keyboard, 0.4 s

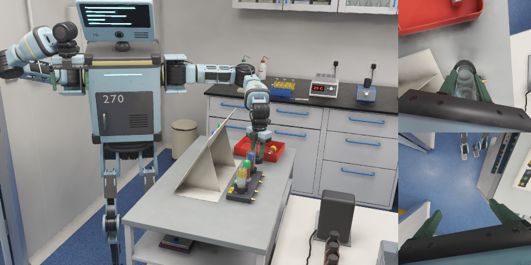R -485 408 1530, 0 100 0, 99 0 14, 110. L 274 755 1699, 0 100 1, 66 1 -75, 39. Base. Camera 840, 1 36 93, 100 -1 0

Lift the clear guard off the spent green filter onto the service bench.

L> d2 f41 w8 x11
